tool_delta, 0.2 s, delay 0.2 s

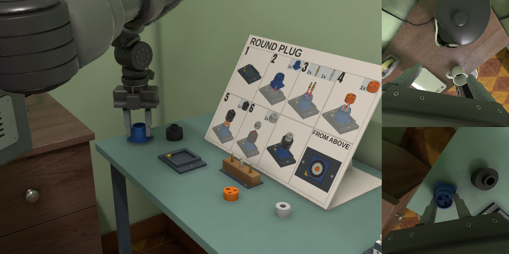R -148 471 1098, 0 100 0, 100 0 -9, 41. L -650 226 1140, 0 100 0, 91 0 -42, 110. Base. Camera 502, -1 39 92, 100 2 0

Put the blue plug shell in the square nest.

R490511466500500520490 L500500500 B500500500
